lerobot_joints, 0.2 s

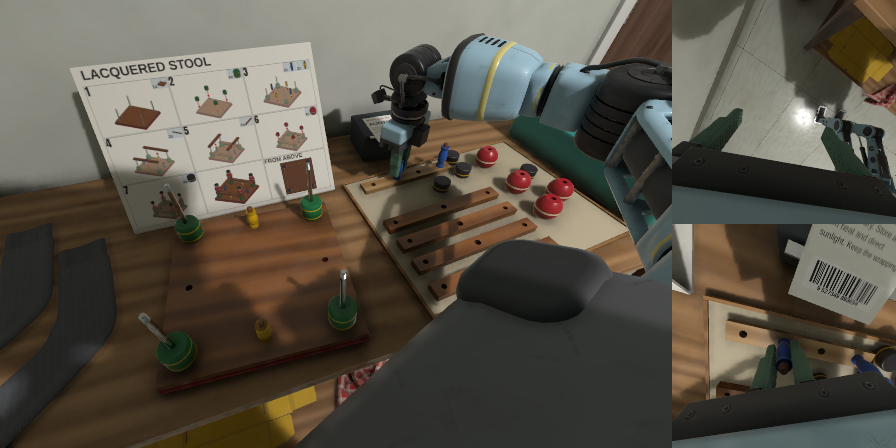R joints 118 66 -93 78 -90 85 1, 540 -510 47, 0 0 -100, 19 -98 0, 19. L joints -17 72 71 118 89 -115 12, 303 548 156, 0 0 -100, 0 -100 0, 110. Torso joints 361. Base. Head -39 47. Camera 192 -50 462, 53 -43 -73, -63 -78 0
{"right_j1.pos": 118.3, "right_j2.pos": 66.1, "right_j3.pos": -93.4, "right_j4.pos": 78.1, "right_j5.pos": -89.9, "right_j6.pos": 84.7, "right_j7.pos": 1.2, "right_grip.pos": 17, "left_j1.pos": -17.0, "left_j2.pos": 72.4, "left_j3.pos": 71.0, "left_j4.pos": 118.0, "left_j5.pos": 89.5, "left_j6.pos": -115.0, "left_j7.pos": 12.4, "left_grip.pos": 100, "t1.pos": 360.8, "forward.pos": 0.0, "left.pos": 0.0, "turn_left.pos": 0.0, "pan.pos": -38.9, "tilt.pos": 46.9}

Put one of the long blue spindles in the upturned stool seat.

{"right_j1.pos": 120.0, "right_j2.pos": 66.3, "right_j3.pos": -92.5, "right_j4.pos": 78.5, "right_j5.pos": -89.8, "right_j6.pos": 87.2, "right_j7.pos": 1.3, "right_grip.pos": 0, "left_j1.pos": -17.0, "left_j2.pos": 72.3, "left_j3.pos": 71.0, "left_j4.pos": 118.0, "left_j5.pos": 89.5, "left_j6.pos": -115.0, "left_j7.pos": 12.4, "left_grip.pos": 100, "t1.pos": 360.8, "forward.pos": -0.1, "left.pos": -0.1, "turn_left.pos": 0.0, "pan.pos": -38.9, "tilt.pos": 46.9}
